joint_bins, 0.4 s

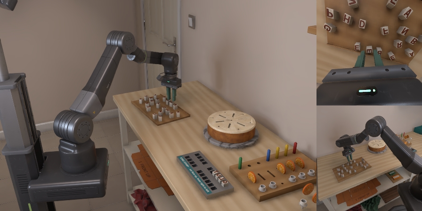R joints -54 59 49 0 71 9, 509 503 61, 0 0 -100, -71 71 0, 25. Torso joints 466. Base. Camera 340 -1179 802, 5 91 -42, 100 -7 -4

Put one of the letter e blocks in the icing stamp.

128 133 131 128 120 128 30 128 128 128 128
